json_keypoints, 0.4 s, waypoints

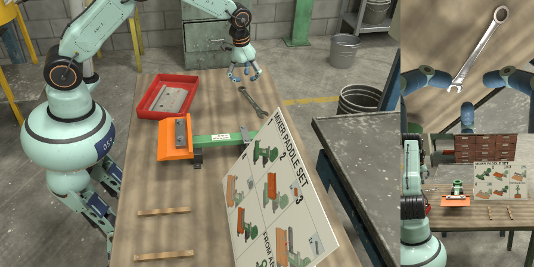R 538 290 117, 13 7 -99, 84 52 15, 42, tips 0 -29 133, 25 14 133, -25 15 132. Base. Camera 683 -880 783, -22 75 -62, 97 24 -4
{"arm": {"points": [521.7, 282.0, 235.5, 511.4, 274.4, 112.2, 563.7, 306.6, 121.5], "thumb": [0.0, -28.9, 132.7], "index": [25.2, 14.3, 132.9], "middle": [-25.3, 14.8, 132.5]}, "base": [0.0, 0.0, 0.000]}

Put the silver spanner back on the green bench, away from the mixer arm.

{"arm": {"points": [437.9, 238.8, 301.5, 453.4, 244.0, 178.6, 502.7, 274.7, 202.1], "thumb": [0.0, -29.2, 133.3], "index": [26.1, 14.4, 132.3], "middle": [-25.4, 14.8, 132.4]}, "base": [-0.3, -0.2, 0.000]}
